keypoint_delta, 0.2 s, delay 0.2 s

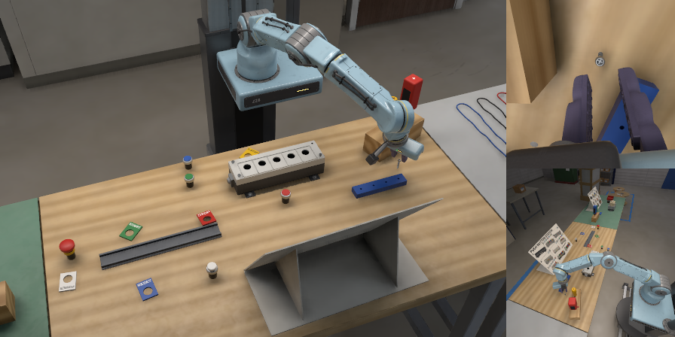R 398 1107 1169, 22 94 26, 76 0 -65, 22. Base. Camera 1170, -1 70 71, 100 2 0

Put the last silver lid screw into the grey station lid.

R500507500500500500500500500 B500500500
